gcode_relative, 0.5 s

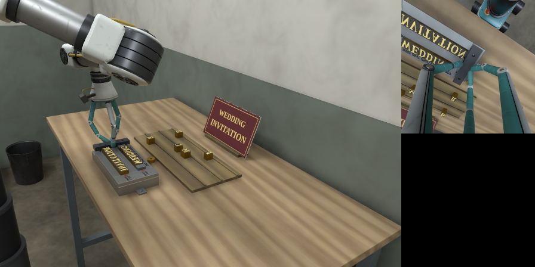R 379 -17 57, 4 -7 -100, 1 100 -7, 18, tips 0 -22 200, 6 10 196, -5 10 197. Base. Camera 78 -1002 529, 51 76 -40, 84 -54 3

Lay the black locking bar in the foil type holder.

G91 G1 X0.1 Y-0.7 Z-3.0 A0.0 B0.0 C0.0 S2.7
M100 (index) -0.1 -1.2 -1.0
M100 (middle) -0.2 -1.3 0.8
